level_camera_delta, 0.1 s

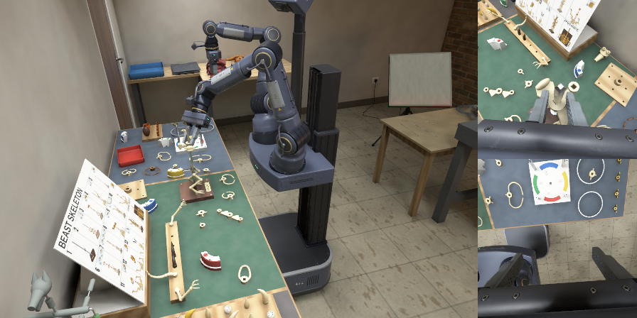R -152 457 1657, 0 100 0, -23 0 97, 110. L -232 589 1149, -34 75 -57, -85 1 52, 27. Base. Camera 849, -2 51 86, 100 5 0

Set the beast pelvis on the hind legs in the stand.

R500500500500500500500 L499539499500500500474 B500500500
